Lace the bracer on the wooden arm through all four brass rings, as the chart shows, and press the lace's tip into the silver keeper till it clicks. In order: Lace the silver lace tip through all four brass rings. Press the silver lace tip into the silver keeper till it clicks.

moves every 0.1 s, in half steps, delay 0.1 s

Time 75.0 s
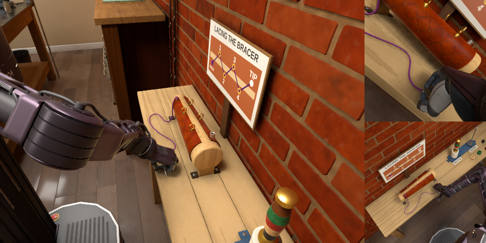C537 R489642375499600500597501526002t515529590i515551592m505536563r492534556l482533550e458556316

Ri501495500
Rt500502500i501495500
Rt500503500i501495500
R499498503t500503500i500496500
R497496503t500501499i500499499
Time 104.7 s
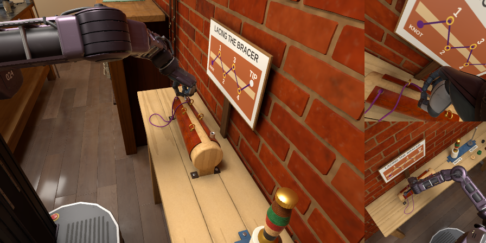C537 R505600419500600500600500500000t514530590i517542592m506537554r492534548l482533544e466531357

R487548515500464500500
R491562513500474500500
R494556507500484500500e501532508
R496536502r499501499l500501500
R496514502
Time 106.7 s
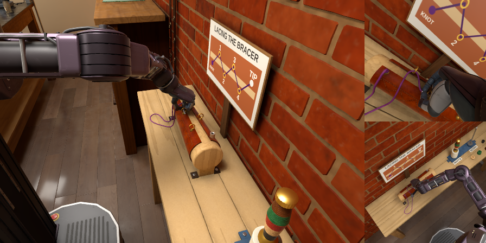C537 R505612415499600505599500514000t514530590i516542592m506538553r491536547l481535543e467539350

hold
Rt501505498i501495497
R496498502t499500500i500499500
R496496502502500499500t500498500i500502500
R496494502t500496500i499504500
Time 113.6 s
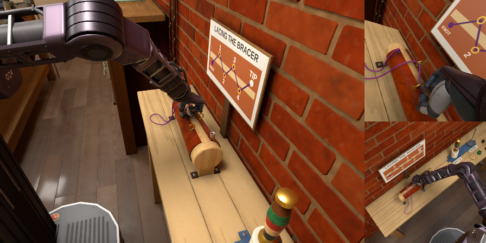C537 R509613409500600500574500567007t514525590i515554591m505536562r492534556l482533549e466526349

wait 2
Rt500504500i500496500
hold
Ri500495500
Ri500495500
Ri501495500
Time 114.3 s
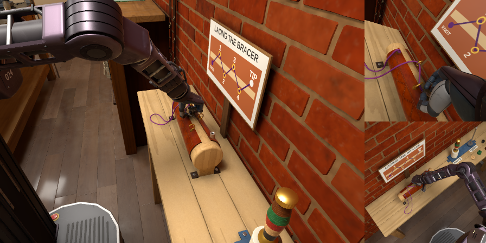C537 R509613409500600500574500567003t515528590i515550591m505536562r492534556l482533550e466526349

Rt500502500i501495500
Rt500497500i501495500
Rt500500499i500499500
Rt500504499i500497498m500500499r500500499l501500499
Rt501508497i501495496m500500497r500500497l501500498
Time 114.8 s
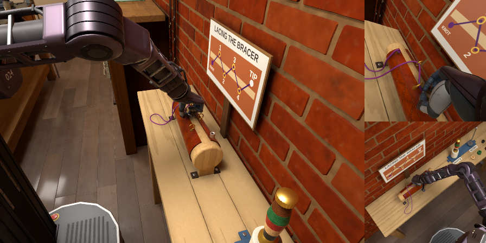C537 R509613409500600500574500567001t515527590i516544592m505536562r492534556l482533550e466526349

R498498501t501510497i501493496
R499494503m500500497l501500498
R498486501500502500500t500504499i501495498m500500497r500500498l500500498e500498489
R504466500500508500500t500502500i501497499r500500498l500500498e498492481
R512448497500514500500m500500497r500500498l500500498e496484477
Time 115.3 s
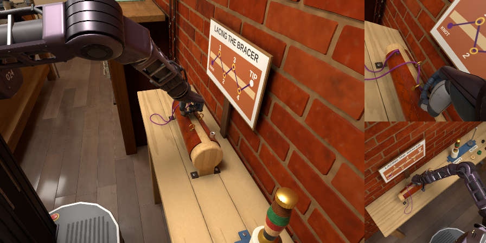C537 R509612409500600500575500566000t515531589i516543591m506536558r492533552l483533547e466526349

R521432497500520500500i500497498r500500498l500500498e496482477
R522432499500524500500t500504499i500496498m500501498e497488479
R523436503500528500500e499496487
R522452505499532498500e500502500
R516488510499534498500r500501499l500501499e505520515
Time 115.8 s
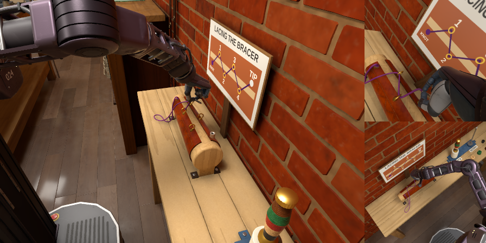C537 R514597409500600500586500551000t514530590i516544592m506537555r492533550l482533545e465523344

R507524515500534500500e509540525
R501556517500530500500t501504498i501495497
R499568513500526500500r499501499
R497566508499516498500
R497554503499510498500i501496497
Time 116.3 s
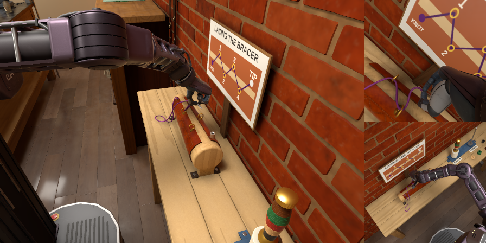C537 R516606411499600500596501528000t514531590i516543592m506537555r492535549l482534544e466531349

R496532502
hold
hold
hold
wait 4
R500498496500498500500
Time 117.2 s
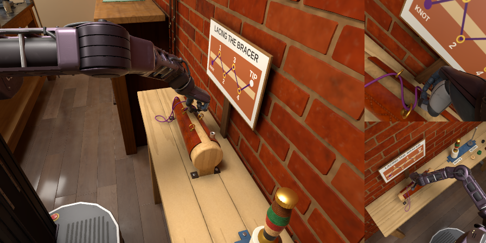C537 R516611411500600500597500526000t515531590i516544592m506537555r491535549l482534544e467537351

R502498490500496500500
R503498483
R504500480
R504500480502500499500
R503502483503500501500e500498485
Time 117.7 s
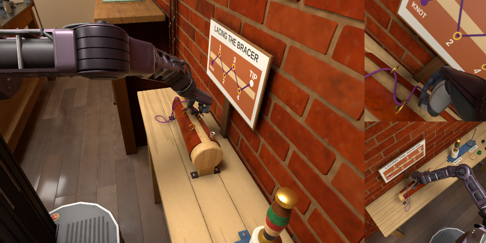C537 R518611408500600500596500527000t515531590i516544592m506537555r491535549l482534544e467536349

R501502488503500501500e500498489
R500502491503500501500e500496496
Re499500494
hold
hold
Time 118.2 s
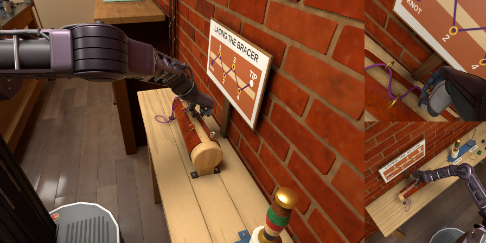C537 R518612405499600502596500527000t515531590i516543591m506537555r491535549l482534544e467536346

hold
hold
hold
hold
R497502503
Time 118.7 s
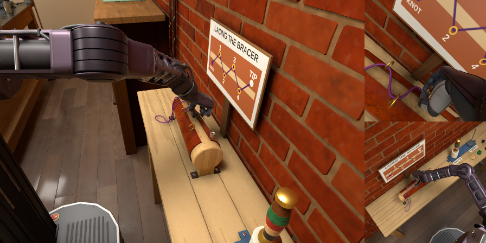C537 R518612405499600502596500527000t515531590i516543591m506537555r491535549l482534544e467536346

hold
R496500502
hold
hold
hold
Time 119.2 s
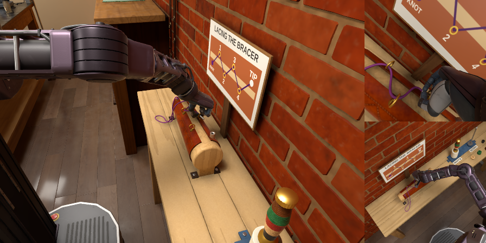C537 R518612406499600502596500527000t515531590i516543591m506537555r491535549l482534544e467536346

Rt500502499i500498499
R497498503t499500500i500499500
R497496503t500498500i500502500
R497494503501500502500t500496500i500504500
R496488502502500505500t500490500i499513500m500500502r500500502l500500501
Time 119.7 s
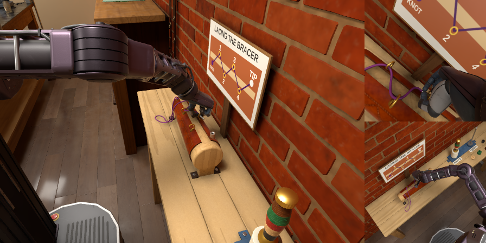C537 R518612406499600502596500527000t514529590i516545592m506537555r491535549l482534544e467536346

R497484497502502510500t500490500m500499504r500499504l500499503
R499484492504502514500t500495500m500499506r500500503
R501488488505502515500i499503500m500500505r500500502l500500503
R504492485506502519500t500502500m500500504r500500502l500500502
R503498483506502519500
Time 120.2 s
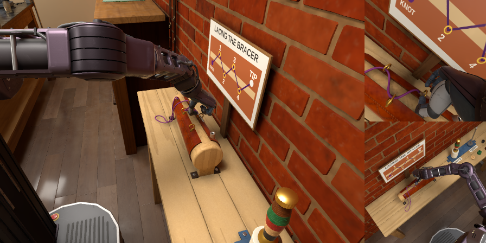C537 R518609404490599505596509526013t514521590i515557592m506537561r491534552l482533547e467535344

R503506483506502519500r500500502l500500501
R503512488506502519500r500500502l501500501
R501516493506502519500
R499516498506502517500
R499508503503502512500l500500501
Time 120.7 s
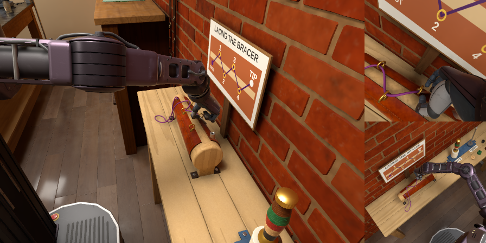C537 R519611401474596511594523525012t514522590i514557592m506536562r491534555l482533549e467539343

hold
hold
R496500502
hold
hold
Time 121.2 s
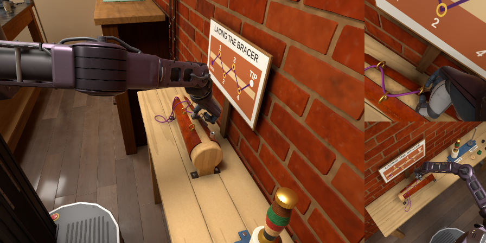C537 R519612401470595512593526525012t514522590i514557592m506536562r491534555l482533550e467542344

R500500500508486503500
R500502500516474506500
R502504499521466508500
R502504499523464507500
R501504502523464507500
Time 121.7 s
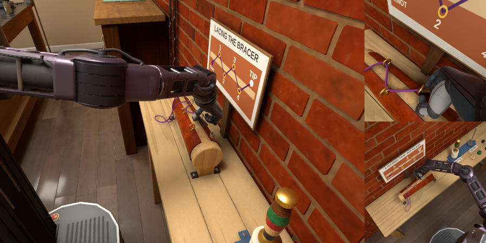C537 R519613401464592515587526542012t514522590i514557592m506536562r491534555l482533550e466546342

R500502504521464508500
R500502504519468509500
R500504504517472508500
R497504503515476504500
hold
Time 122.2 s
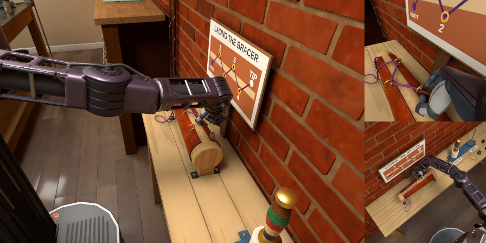C537 R520613402454586519570523567012t515522590i514557592m506536562r491534555l482533550e465556351

R496502502503494501500
hold
Rt498499502
hold
hold
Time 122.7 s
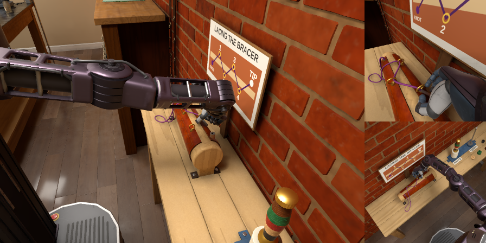C537 R520613402452585520567521571011t515523590i514557592m506536562r491534555l482533550e464557359

R496504502t498498502
hold
hold
R496504502492502501500t498500502i500497500e496500530
Rt500504501i501495500
Rt500504500i501495500
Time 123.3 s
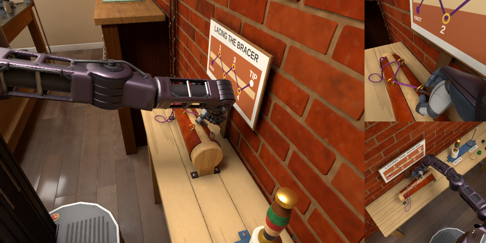C537 R520613402452585519567522571011t515523591i514556592m506536562r491534555l482533550e464557360

Ri501495500
R498504501497500499500i501495500
Rt499502500i500495500
Rt499496501i500495500
Rt499496501i500495500
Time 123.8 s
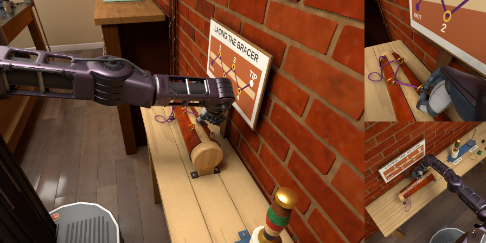C537 R520613401451585517567525570002t516528590i516549592m506536562r491534555l482533550e463557362

Rt499499500i500499499
Rt500503499i501496497m500500499r500500499l501500499
R496500500m500500498r500500498l501500498
Rt500503500m500500497
Rt500502500i501496498r500500498l500500498
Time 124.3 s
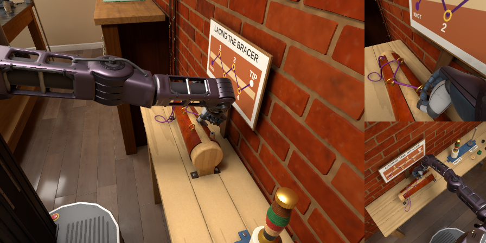C537 R520613402451586517567525570000t515528589i516546591m506536561r491534554l482533549e463557362

Rm500500498r500500498l500500498
Rt499502500m500500498
Rt499503499i500496499r500501498
R498498501497502499500t500504499m500500498l500501499e504502479
R498498501496504495500t500505498i501495498m500500498r500501498l500501498e507504442
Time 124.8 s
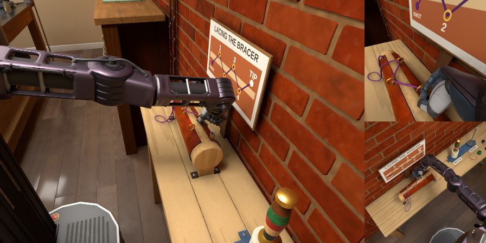C537 R520613402451586517567525570000t515530589i516544590m506537558r492534552l482533547e463557362

R497496497494508492500t500506498i501494498
R494494496495512489500t500505499i501495498m500500498r500500498
R494492496491516484500t500503499i500496498r500501498l500500499
R494492496486522480500m500501498
R492492497485526476500m500501499
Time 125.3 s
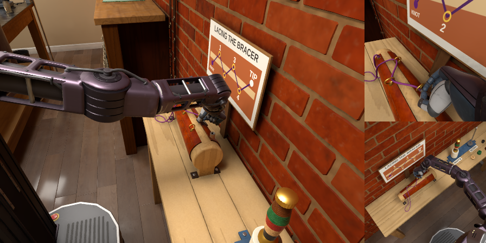C537 R520613401458589516574523563000t515530590i516544592m506537555r492535549l482534545e465556346

R491492495485528476500
R489490494484528474500t501504498i501495497
R489490494483528472500t501505498i501494497m500500499r500500499l500501499
R487492495484528474500t501506497i502494496
R487494495484528474500t500507497i501493496
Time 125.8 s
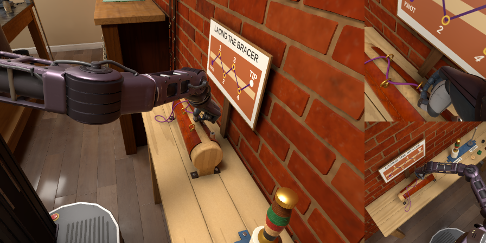C537 R519611399481598510590513543000t515530590i516544592m506538554r492536548l482535544e465548334

R489496496489522481500t500507496
Rt500508496i498493495
hold
Rt501508496i497494496
Rt501505497i497496497m500501499
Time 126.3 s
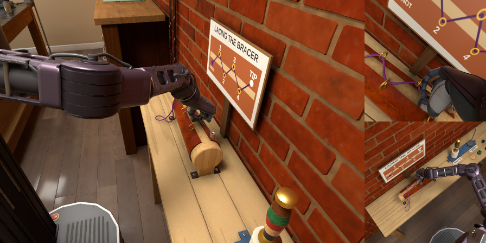C537 R518611398494600505596504529000t515530590i520542591m506537553r492536547l481535543e465545333

Rt502503498i498497498m499500500
Ri500497498m500500501l501499500
Ri500498499r500500501l501499501
hold
hold
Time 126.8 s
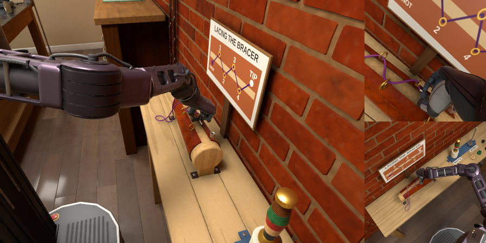C537 R518611398494600505596504529000t516530590i516543592m506538554r492536547l482535543e465545333

R496498500493514499500
R496498500487528495500
R494498501484536494500
R494498501484538494500
R493500499482538495500
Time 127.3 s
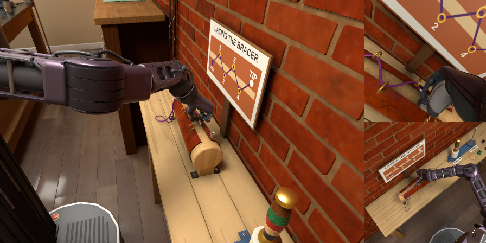C537 R517611397497600499599503515000t516530590i516543592m506538554r492536548l482534544e466545337

R493502499482538495500t501504498i501497498e504496547
R493504499484536498500e504490553
R494504501485532500500e502486552
R496502500489520500500
Ri500498499
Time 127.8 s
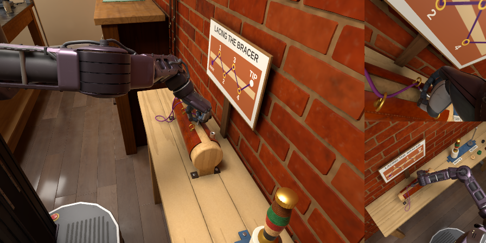C537 R516612396497599488599501484000t516530590i516543591m506538554r492536548l482534544e467544348

hold
R498500501m500500501
hold
Rt500502499i500499499e501492506
R498502501t501500500i501500500m500500499
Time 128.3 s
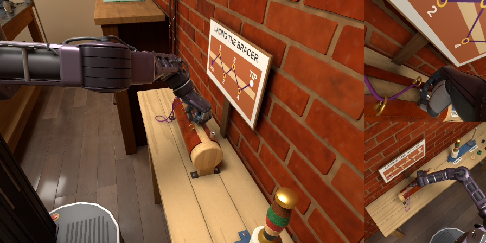C537 R516612396496599486598501481000t516530590i516544591m506538555r492536548l482534544e467543350

Rt500498500i500502500m500500499
Rt500495500i499504500
Rt499492500i499511500m500499502r500500501l500500501
Rt499497501i498513501m500499505l500499503
Ri498512501m500499506r500497503
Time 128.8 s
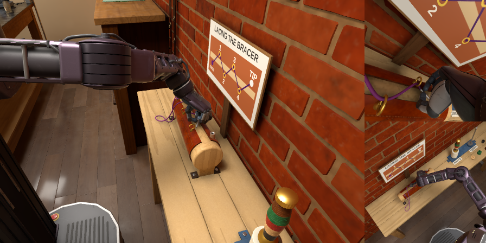C537 R516612396496599486598501481004t516526590i516547590m506537554r492536549l482534544e467542350

Ri499504501m499500505r500498504l500500503
Ri500499500m499500504r500499502l500500502
Rt499500500i500497500r500500502
R497498503504496498500r500500502l500500501
R498498505512488497500l500500501
